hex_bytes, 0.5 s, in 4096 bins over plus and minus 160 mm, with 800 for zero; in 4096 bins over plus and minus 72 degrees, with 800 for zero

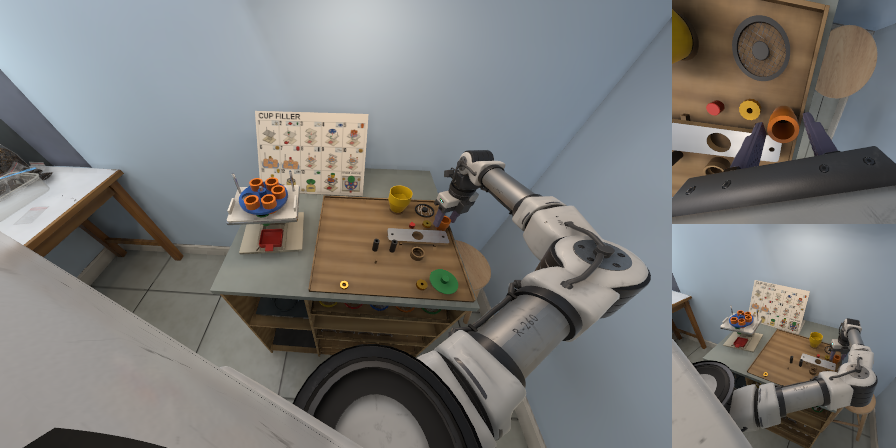R 367 553 515, 0 100 0, 95 0 31, 53. Base. Camera 1400, 0 74 67, 100 0 0

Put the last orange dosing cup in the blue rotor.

800800800800800800BB1800800800
